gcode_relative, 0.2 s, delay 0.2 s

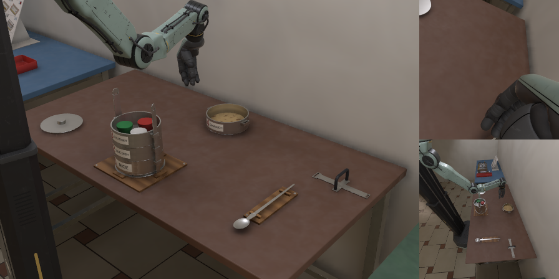R 602 305 214, -6 -36 -93, 16 92 -37, 26, tips 20 34 148, 27 78 150, 5 79 150, -16 80 146. Base. Camera -289 -1300 999, 45 75 -49, 85 -53 -2

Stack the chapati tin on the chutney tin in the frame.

M100 (base) 27.1 0.1 0.5
